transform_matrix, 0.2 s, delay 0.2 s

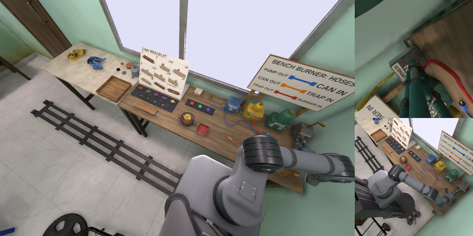R 624 -399 54, 92 -10 -38, -39 -17 -90, 17. Base. Head 28 62. Camera -4 199 869, 42 22 -88, 47 -88 0
matrix: -0.023 -0.394 0.919 0.624 -0.982 -0.165 -0.096 -0.399 0.190 -0.904 -0.383 0.054; gripper: 0.017
base: 0.000 0.000 0.000
head: 0.488 1.076

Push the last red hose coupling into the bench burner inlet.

matrix: -0.024 -0.391 0.920 0.638 -0.981 -0.167 -0.096 -0.398 0.191 -0.905 -0.380 0.055; gripper: 0.000
head: 0.491 1.076
